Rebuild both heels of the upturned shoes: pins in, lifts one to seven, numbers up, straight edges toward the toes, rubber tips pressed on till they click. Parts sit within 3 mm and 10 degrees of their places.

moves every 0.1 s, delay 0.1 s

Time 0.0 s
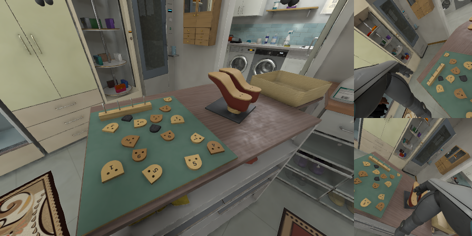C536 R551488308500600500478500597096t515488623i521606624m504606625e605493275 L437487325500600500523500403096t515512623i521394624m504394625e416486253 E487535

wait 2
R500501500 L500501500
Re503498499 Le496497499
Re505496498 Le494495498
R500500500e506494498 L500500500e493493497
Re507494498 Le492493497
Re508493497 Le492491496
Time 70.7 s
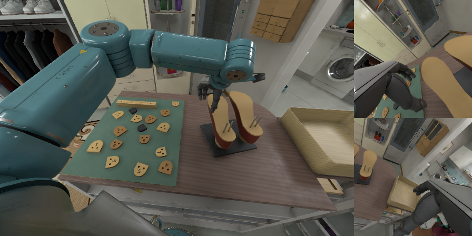C545 R627527269500600500545500589096t515488623i521606624m504606625e627520189 L525577350501600501539500408065t515493624i524413625m507413625e462520329 E527545

L443517510499476501500e468492502
L445521510499477500500e469498502
L447525509500477500500
L451532508500477501500
L456539507500477501500
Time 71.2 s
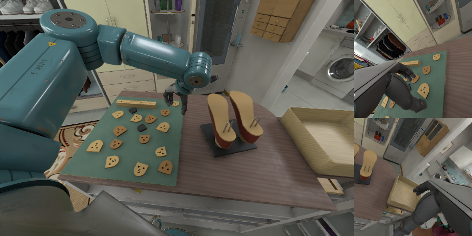C545 R627526269500600500545500589096t515488623i521606624m504606625e627520189 L496588355501600500573500432065t515493624i524413625m506413625e445521331 E527545

L465546507500477501500
L474549505500479500500e497526504
L484546502500484500500e503523503
L491538501500490500500
L497527500500495500500
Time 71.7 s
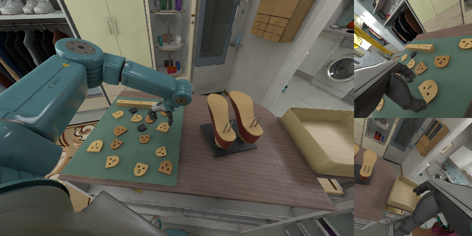C545 R627526269500600500545500589096t515488623i521606624m504606625e627520189 L483612357500600500591500460065t515493624i524413625m506413625e443534333 E527545

L499517500
hold
L500502500
hold
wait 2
L501505502t500497500i500501500m500501500
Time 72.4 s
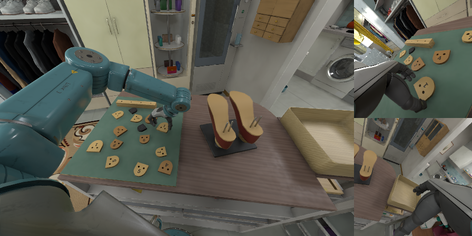C545 R627526269500600500545500589096t515488623i521606624m504606625e627520189 L483616357500600500592500461065t515493624i524413625m506413625e444537333 E527545

L502510503t500489500i500505500m500505500
L502513502t500496500i500502500m500502500
L500512501t500502500
L499508500
Lt500504500i500499500m500499500
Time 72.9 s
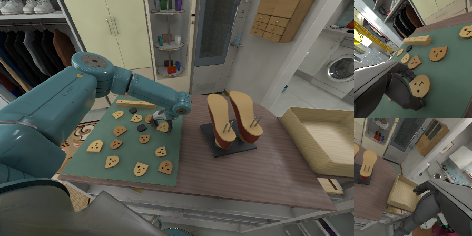C545 R627526269500600500545500589096t515488623i521606624m504606625e627520189 L484621358500600500592500461058t515489624i524416625m506416625e445540333 E527545

hold
Lt500504500i500498500m500498501
Lt500499500i500502500m500502501
L500502500t500496500i500505500m500504500
Lm500505500
Li500505500
L500502500t501500500i500499500m500505500
Li500499500m500505500
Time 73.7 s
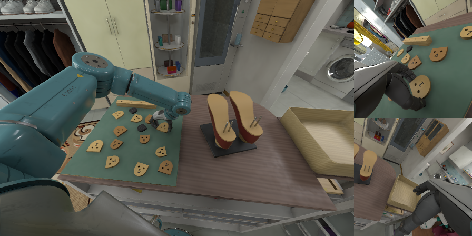C545 R627526269500600500545500589096t515488623i521606624m504606625e627520189 L483621358500600500592500461057t515490624i524419625m506418625e445540333 E527545

hold
Lm500505500
hold
Lt500499500
Lt500498500i500501500m500501500
Lt500493500i500503500m500503500
Lt500489499i500505499m500505499
Lt501489499m500506499
Lt501489499i500506500m500507499
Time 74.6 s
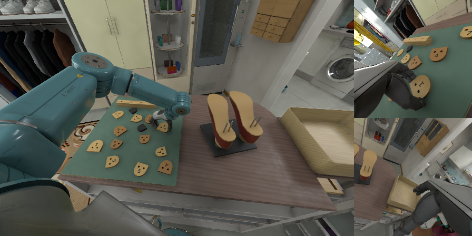C545 R627526269500600500545500589096t515488623i521606624m504606625e627520189 L483621358500600500592500461054t515488624i524420625m507419625e445540333 E527545

Lm500507499
Li499506500
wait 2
L500496500
L501490500499501500500
L502478500500503500500
L504469499500506500500e495479499
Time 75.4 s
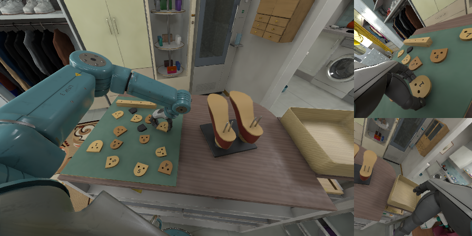C545 R627526269500600500545500589096t515488623i521606624m504606625e627520189 L484615358500600500591500458054t515489624i524420625m507420625e444537333 E527545

L507461500500515500500
L511457499500524500500
L517457498500529500500
L521459498500531500500
L527463498500532500500e497478495
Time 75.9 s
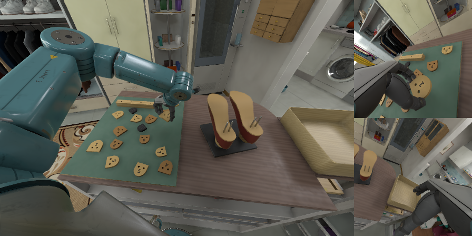C545 R627526269500600500545500589096t515488623i521606624m504606625e627520189 L491595357500600500566500425054t515489624i524420625m507420625e439524331 E527545

L531467498500532500500e499479495
L535471497500532500500e503483496
L538475496500532500500e505488497
L541478497500532500500e507491498
L542482497500532500500e510492498
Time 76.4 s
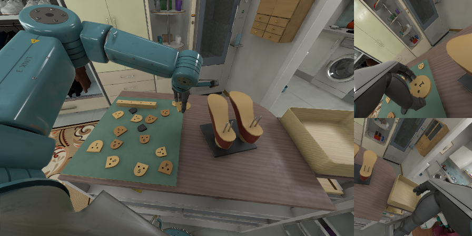C545 R627526269500600500545500589096t515488623i521606624m504606625e627520189 L512579355500600500507500400054t515489624i524420625m507420625e441516329 E527545

L543485496500532500500
L544487496500532500500
L545490496500532499500
L545492496500532499500
L545494496500532500500e520505501
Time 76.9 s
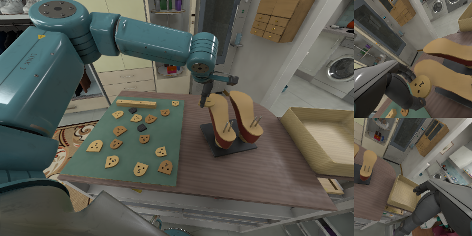C545 R627526269500600500545500589096t515488623i521606624m504606625e627520189 L533573353500600500456500410054t515489624i524420625m507420625e449515329 E527545

L546495496500532500500e522505500
Re499497498 L546497496499532499500
L546498497499532499500
L545499497500532499500
L545502496500531500500
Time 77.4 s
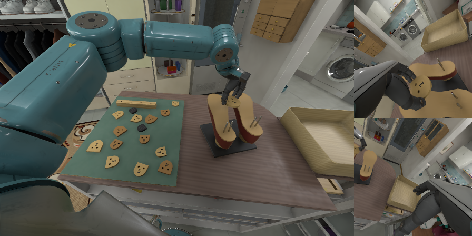C545 R627526269500600500545500589096t515488623i521606624m504606625e627519188 L560572351500600499411499455054t515489624i524420625m507420625e465521329 E527545

L542504497500525500500
L538505497501518499500
L526506497501510499500
L516506498501505500500
hold
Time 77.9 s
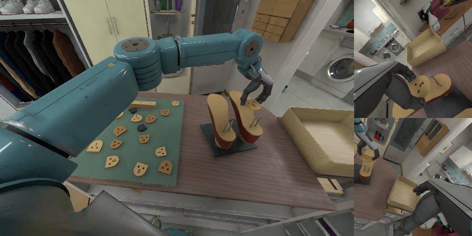C545 R627526269500600500545500589096t515488623i521606624m504606625e627519188 L574574350500600500403499477054t515489624i524420625m507420625e482530324 E527545

L502501500
L500500501
hold
hold
hold
L503501494
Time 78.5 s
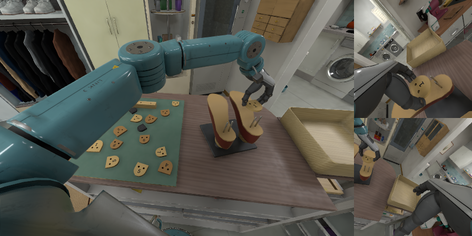C545 R627526269500600500545500589096t515488623i521606624m504606625e627519188 L575575350500600500403500477054t515489624i524420625m507420625e483530323 E527545

L506503487499501499500
L509506479499502499500
L510508475499502500500
L509509481
L505509490e502499498
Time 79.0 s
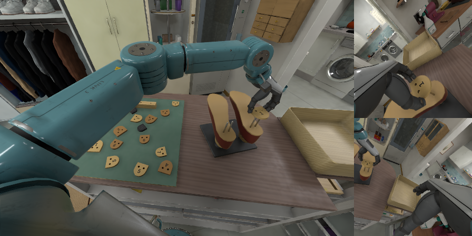C545 R627526269500600500545500589096t515488623i521606624m504606625e627519188 L579578340500600499402500479054t515489624i524420625m507420625e485531323 E527545

L501510496
L500510499
L500515500
L501519501
L501524501500499499500
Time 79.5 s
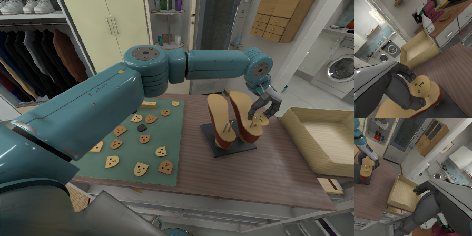C545 R627526269500600500545500589096t515488623i521606624m504606625e627520188 L580585339500600499402500479054t515489624i524420625m507420625e485533323 E527545

L500527500
L500523500500499500500
L500517500
L500509500500499500500
L500503500
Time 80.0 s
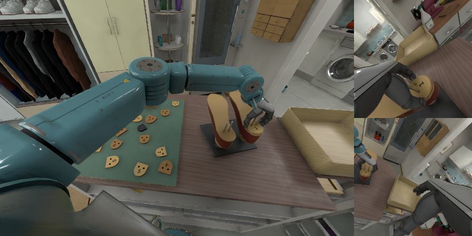C545 R627526269500600500545500589096t515488623i521606624m504606625e627520188 L580595339501600499403500477054t515489624i524420625m507420625e485539323 E527545

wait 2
L500500500t500491500i500504500m499504500
Lt500497500i500501500m500501500
L499499500t500501500i500499500m500499500
L498499500t500501500i500499500
L499494500t500502500i500498500m500498500
L499486500t500503500i500498500m500498500
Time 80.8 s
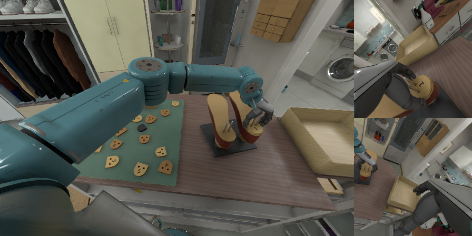C545 R627526269500600500545500589096t515488623i521606624m504606625e627520188 L579593339501600499403500477058t515491624i524418626m507418625e485538323 E527545

L500473500t500504500i500495500m500495500e499483500
L498463500
L491460500500498500500
L480462501500495500500
L464470503500487500500
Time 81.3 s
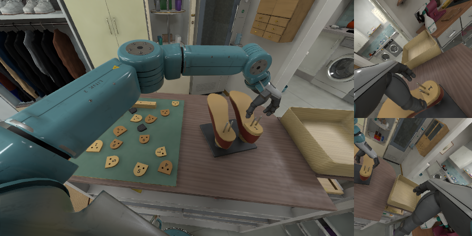C545 R627526269500600500545500589096t515488623i521606624m504606625e627519188 L575576339501600499403501474066t515494624i524413626m507413625e479527325 E527545

Re500500499 L449479505500479501500e452468511
L440491504499472501500e449471508
L437500503499469501500e449476504
L437507503499468501500
L437509503500468501500
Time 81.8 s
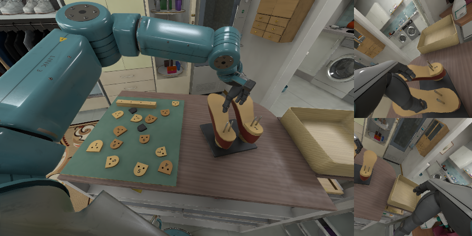C545 R627526269500600500545500589096t515488623i521606624m504606625e627520188 L542573342501600499431500428066t515494624i524413626m507413625e454515329 E527545

L437514501500467501500
L438515501500467501500e466498498
L438517500499467501500e470500497
L438518499499468501500e473502496
L439519498499468502500
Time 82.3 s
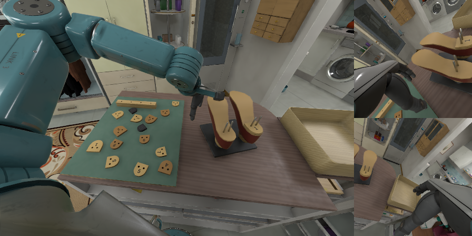C545 R627526269500600500545500589096t515488623i521606624m504606625e627519188 L512580341502600499477500403066t515494624i524413626m507413625e435514327 E527545

L439520498500467502500
L439521497500467502500
L439522496499467501500e473512495
L439522495499467501500e473512493
L439522495499467502500
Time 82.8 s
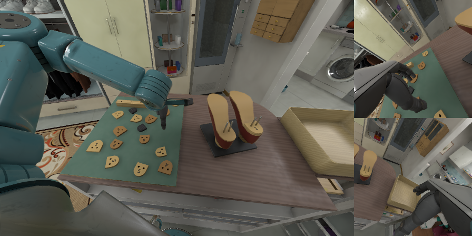C545 R627526269500600500545500589096t515488623i521606624m504606625e627519188 L480590339502600500536499407066t515494624i524413626m507413625e420520325 E527545

L440522494499468502500
L440523493500468502500
L439523492500467501500
L440523491500467501500e464520478
L441523490499468501500
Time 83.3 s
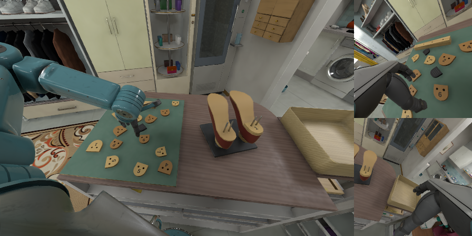C545 R627526269500600500545500589096t515488623i521606624m504606625e627520188 L446603335501600500585499448066t515494624i524413626m507413625e401531316 E527545

L441523490500468501500
L441523490500469501500
L443522490500472501500
L450519491500479501500
L459515492500487501500
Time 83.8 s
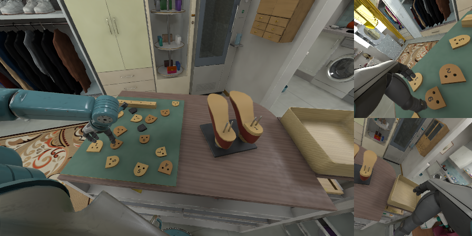C545 R627526269500600500545500589096t515488623i521606624m504606625e627519188 L417614330500600500600500493066t515494624i524413626m507413625e384542298 E527545

L471510495e486506477
L482506498500498500500e493502487
L492503500e497499495
L498501500
hold
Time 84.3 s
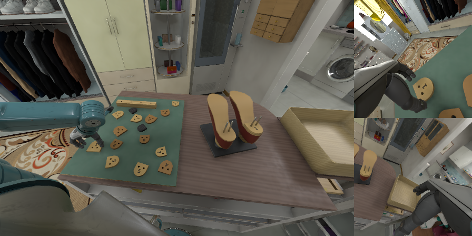C545 R627526269500600500545500589096t515488623i521606624m504606625e627519188 L410616329500600500600500497066t515494624i524413626m507413625e380543290 E527545

hold
hold
L501506500t500497500i500501500m500501500
L501511500t500490500i500504500m500505500
L500513500t500496500i500501500m500502500
L500511500t500501500m500499500
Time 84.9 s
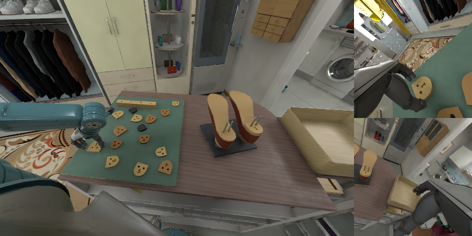C545 R627526269500600500545500589096t515488623i521606624m504606625e627519188 L410620329500600500600500497057t515488625i524415626m507416625e381543292 E527545

L500507499t500504500m500498500
Lt500503500
L500503500500500500500t500504500
hold
Lt500499500i500502500m500502501
Lt500496500i500505500m500505500
L500502500
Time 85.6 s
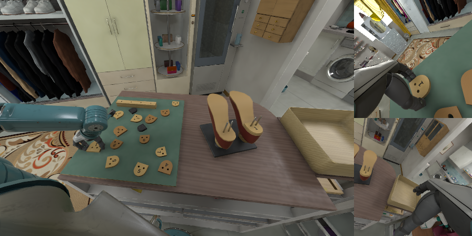C545 R627526269500600500545500589096t515488623i521606624m504606625e627520188 L410621329500600500600500496058t515489624i524417626m506416625e381543293 E527545

Li500505500
Lt500501500i500500499m500505500
Lm500501500
Lt500496500i500501500m500501500
Lt501491500i500504501m500503500
Lt501488499i499506500m500505499
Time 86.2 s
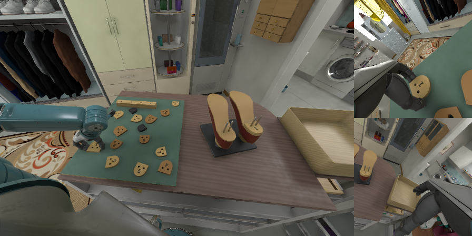C545 R627526269500600500545500589096t515488623i521606624m504606625e627519188 L410621329500600500600500496056t515489625i524419625m506418625e381543293 E527545

hold
Lt501489499m500506499
L500501500t501488499i500506500
L500496499
L501491500
L508488502500501500500
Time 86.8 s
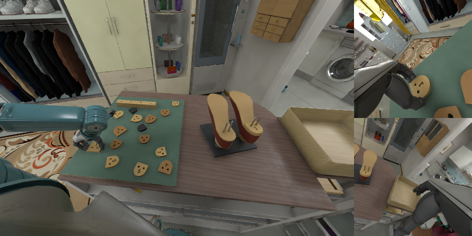C545 R627526269500600500545500589096t515488623i521606624m504606625e627519188 L410619329500600500600500497054t515488624i524419626m507419625e381543292 E527545

L518486505500504500500
L531485509500511500500
L540483511500518500500
L545482512500526500500
L546482512500530500500
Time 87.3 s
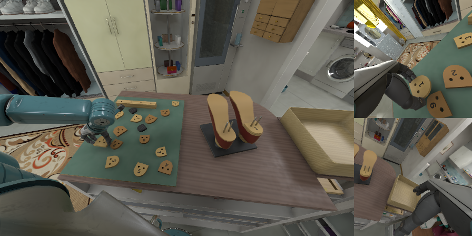C545 R627526269500600500545500589096t515488623i521606624m504606625e627519188 L424612333500600500597500477054t515488624i524419626m507419625e387541303 E527545

L546482511500532500500
L546482510500532500500
L546482510500532500500
L546482509500532499500
L546483508500532499500e518487515
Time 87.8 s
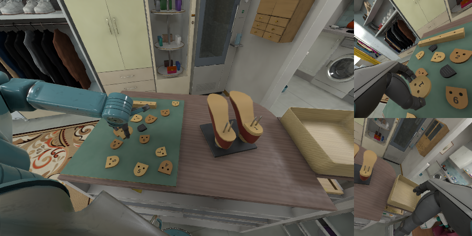C545 R627526269500600500545500589096t515488623i521606624m504606625e627519188 L451601339500600500564500423054t515488624i524420626m507419625e397538313 E527545

L546483507500532500500e516487514
L546482507500532500500e516489512
L546482506500532500500e514491510
L547482505500532499500e515488510
L547483504499532499500
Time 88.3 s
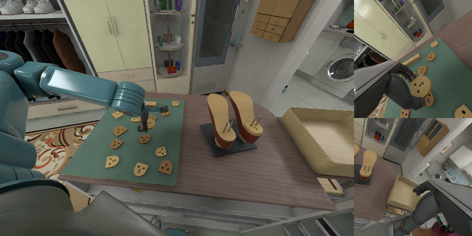C545 R627526269500600500545500589096t515488623i521606624m504606625e627520188 L476592342500600500510500400054t515488624i524420626m507419625e407531320 E527545

L547484504499532500500
L547482504500532499500
L547483502500532499500
L547483502500532499500
L548484502500532499500e522490508
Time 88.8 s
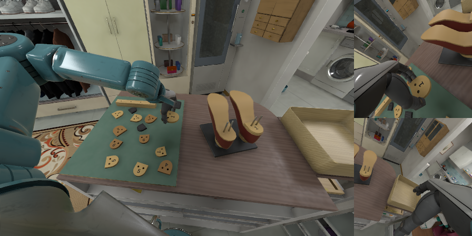C545 R626525268500600500545500589096t515488623i521606624m504606625e627519188 L501582343499600500453499412054t515488624i524420626m507419625e416525325 E527545

L548485501500532499500e526489508
L548486500500532500500
L548487499500532500500
L549488499500532499500
L548490498500530499500
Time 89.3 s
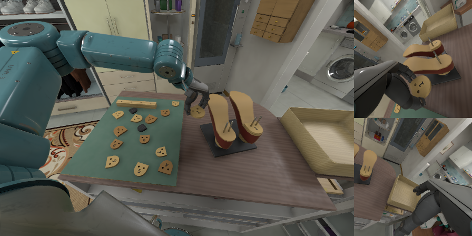C545 R627526269500600500545500589096t515488623i521606624m504606625e627520188 L527576343499600500412499453054t515488624i524420626m507419625e433523330 E527545

L544494498500524499500
L539497499500516499500e538503504
L529500500501508500500e528500501
L517503500501503500500
L507503500
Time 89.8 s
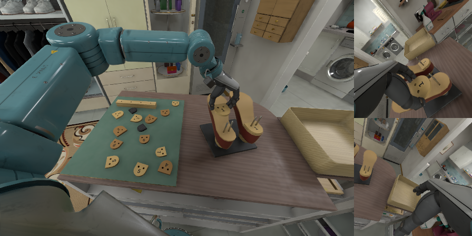C545 R627526269500600500545500589096t515488623i521606624m504606625e627519188 L545574343499600500403499477054t515488624i524420626m507419625e449524331 E527545

hold
hold
hold
hold
L502501494
L506503488499498499500
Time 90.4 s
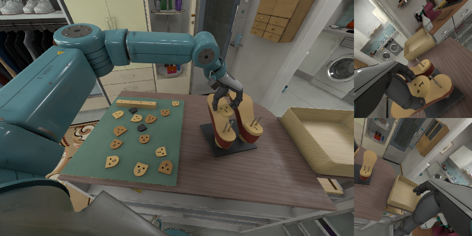C545 R627526269500600500545500589096t515488623i521606624m504606625e627519188 L546575342500600500403500477054t515488624i524420626m507419625e450524331 E527545

L510505479499496499500
L511506474499496499500
L509507480499497500500
L505509489499498500500
L502511496
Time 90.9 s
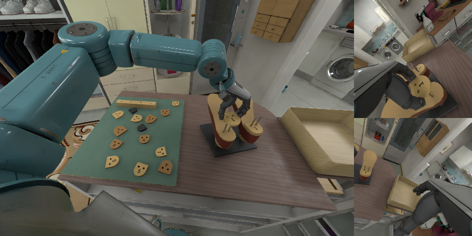C545 R627526269500600500545500589096t515488623i521606624m504606625e627519188 L550578333501600499404500472054t515488624i524420626m507419625e454523331 E527545

L500512499
L500515500500501500500e500505501
L500519500500502500500e501506501
L500524500500503500500
L500526501500503500500
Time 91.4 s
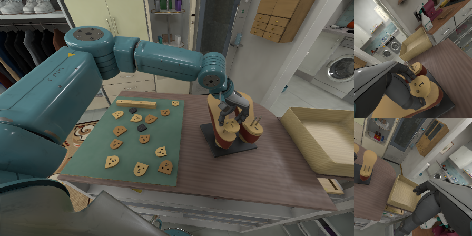C545 R627526269500600500545500589096t515488623i521606624m504606625e627519188 L550586332501600498404500473054t515488624i524419626m507419625e455527332 E527545

L500523501500503500500
L500517501
L500509500
L500503500
hold
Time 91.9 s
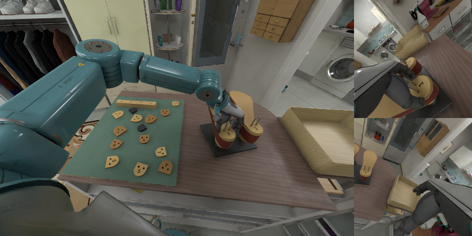C545 R627526269500600500545500589096t515488623i521606624m504606625e627519188 L550595332501600498403500477054t515488624i524419626m507419625e455532332 E527545

hold
L500500500t501494500i500503500m500502500
L500499500t499500500i500501500m500501500
Lt500501500i500499500m500499500
L499499500t500501500i500498500m500498500
L499494500t500502500i500497500m500498500
L500486500t500503500i500497500m500497500
L500473500t500504500i500496500m500496500
L499462500500501500500e497478497
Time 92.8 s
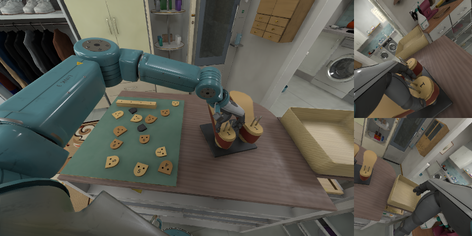C545 R627526269500600500545500589096t515488623i521606624m504606625e627519188 L550589332501600498403500477062t515492624i524415626m507415625e454529332 E527545

L493456503500502500500
L486459508500504500500
L475471514500507500500
L464485519500509500500
L455500524500511500500
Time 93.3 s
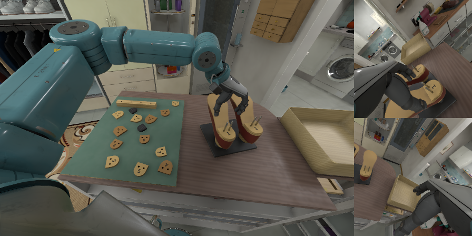C545 R627526269500600500545500589096t515488623i521606624m504606625e627519188 L540571338501600499401501486066t515494624i524413626m507413625e443523331 E527545

L450513527500513500500
L449522527501514500500e461521496
L450526527501514501500e466519494
L451529526501514501500e473519494
L452531526500514501500
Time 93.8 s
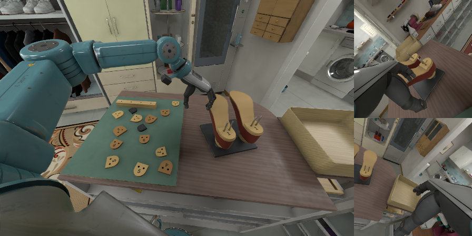C545 R627526269500600500545500589096t515488623i521606624m504606625e627519188 L516580350501600499400501508066t515494624i524413626m507413625e424534329 E527545

L452533525500514501500
L452533525501514500500
L453533525501514500500
L453533525501514501500
L453533525501514501500e503511501
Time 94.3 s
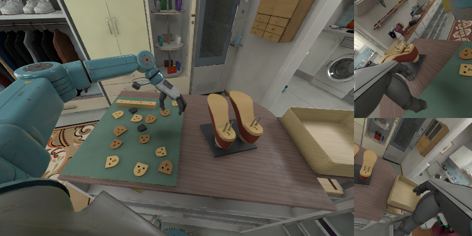C545 R627526269500600500545500589096t515488623i521606624m504606625e627519188 L488600365501600499406501535066t515494624i524413626m507413625e418545327 E527545

L454531525501513501500
L459525522501510501500
L466519518501507501500
L476511513501504500500
L485505508500502500500
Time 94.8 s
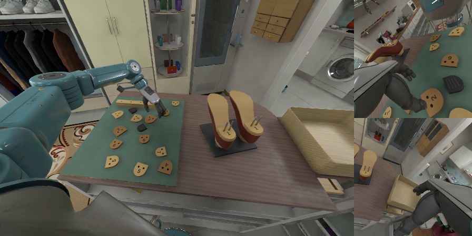C545 R627526269500600500545500589096t515488623i521606624m504606625e627519188 L469611375501600500413501549066t515494624i524413626m507413625e422550328 E527545

L493502504
hold
hold
hold
hold
L500505501t500499500i500499500
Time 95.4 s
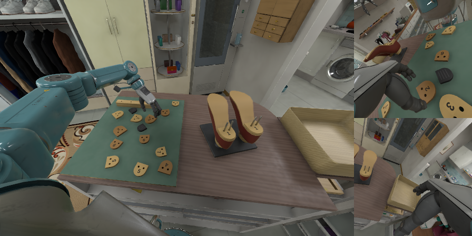C545 R627526269500600500545500589096t515488623i521606624m504606625e627519188 L467612376500600500413500550066t515494624i524413626m507413625e423550328 E527545

L500511501t501489500i499504500m500505500
L500517500t500498500i500501500m500502500
L499519501t500494500i500503500m500504500
L499517501t500503500i500501500m499500500
L500513500
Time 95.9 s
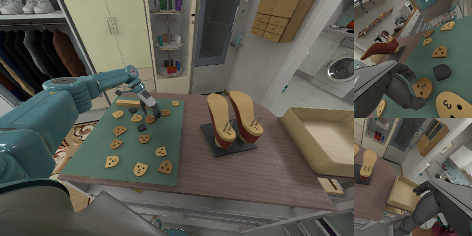C545 R627526269500600500545500589096t515488623i521606624m504606625e627519188 L466620377500600499413500550057t515488625i524416626m507417625e426554328 E527545

L500507500m500499500
hold
hold
hold
L499502500t499496500i500504500m500505500
L499501500
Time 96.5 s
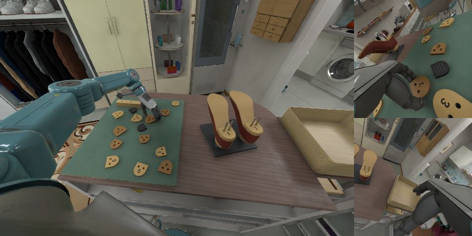C545 R627526269500600500545500589096t515488623i521606624m504606625e627519188 L467621377500600500413500550059t516490625i524416626m506416625e426555328 E527545

Lm500505500
Lt500496500i500504500m500505500
Lt500501500i500505500m500499500
Li500505500m500499500
Li500501500m500501500
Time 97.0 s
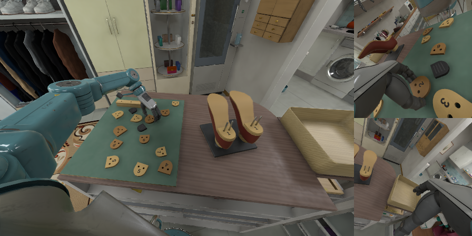C545 R627526269500600500545500589096t515488623i521606624m504606625e627519188 L467621377500600500413500550054t515489625i524420626m506420625e426555328 E527545

Lt500495500i500502500m500503500
Lt500490499i499504499m500505499
Lt500488499i499505499m500505499
Lm500505499
Lt501488499i500506499m500506499
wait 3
L500501500
hold
hold
L500496500
L500490500
